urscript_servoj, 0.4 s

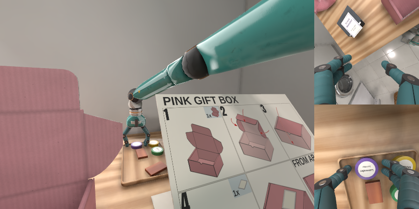R joints 93 49 -103 48 -69 65 -45, 629 -347 23, 7 -4 -100, -51 -86 0, 70, tips 0 -45 146, 12 43 147, -12 43 147. L joints 68 87 -30 121 -89 100 -105, 421 334 261, 27 8 -96, -87 -40 -28, 69, tips 0 44 145, 12 -43 147, -12 -43 147. Torso joints 471. Base. Head -43 5. Camera 175 -63 266, 73 -68 -9, -68 -73 0
servoj([1.6262, 0.8606, -1.8031, 0.8366, -1.2110, 1.1291, -0.7863]) # right
rq_move(113) # right
set_thumb([0.000, -0.045, 0.146]) # right
set_index([0.012, 0.043, 0.147]) # right
set_middle([-0.012, 0.043, 0.147]) # right
servoj([1.1794, 1.5245, -0.5236, 2.1202, -1.5517, 1.7492, -1.8257]) # left
rq_move(115) # left
set_thumb([0.000, 0.044, 0.145]) # left
set_index([0.012, -0.043, 0.147]) # left
set_middle([-0.012, -0.043, 0.147]) # left
set_torso([0.471])
set_base([0.000, 0.000, 0.0000])
set_head([-0.7512, 0.0951])

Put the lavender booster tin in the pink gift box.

servoj([1.6139, 0.8490, -1.7999, 0.8153, -1.2107, 1.1226, -0.7959]) # right
rq_move(112) # right
servoj([1.1830, 1.5209, -0.5250, 2.1182, -1.5531, 1.7525, -1.8248]) # left
rq_move(114) # left
